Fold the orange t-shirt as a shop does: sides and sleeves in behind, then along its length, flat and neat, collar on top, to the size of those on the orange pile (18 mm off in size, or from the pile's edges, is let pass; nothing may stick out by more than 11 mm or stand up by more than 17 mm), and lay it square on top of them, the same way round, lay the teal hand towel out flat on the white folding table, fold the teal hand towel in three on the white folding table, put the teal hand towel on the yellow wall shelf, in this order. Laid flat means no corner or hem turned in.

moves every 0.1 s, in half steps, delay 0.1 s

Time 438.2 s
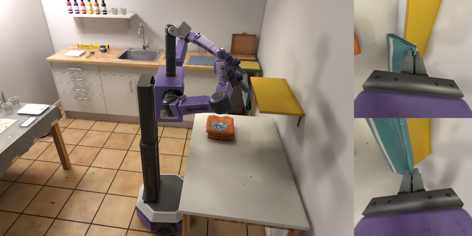C532 R609660583577562487561421490008e555640508 L620660647578562487561421490007e518610712

hold
hold
hold
hold
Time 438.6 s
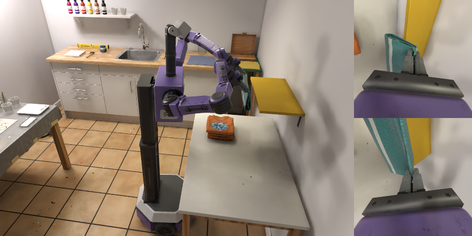C532 R609660583577562487561421490008e555640508 L620660647578562487561421490007e518610712

hold
hold
hold
hold
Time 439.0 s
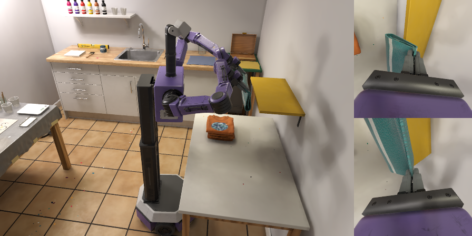C532 R609660583577562487561421490008e555640508 L620660647578562487561421490007e518610712

hold
hold
hold
hold
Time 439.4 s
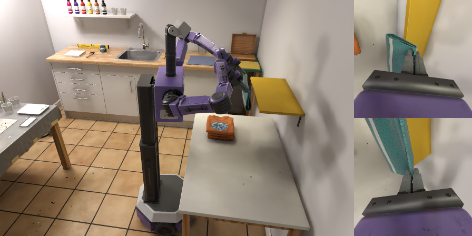C532 R609660583577562487561421490008e555640508 L620660647578562487561421490007e518610712

Le504508507
Le519530525
L500500500e535554543
L500500500e544570551
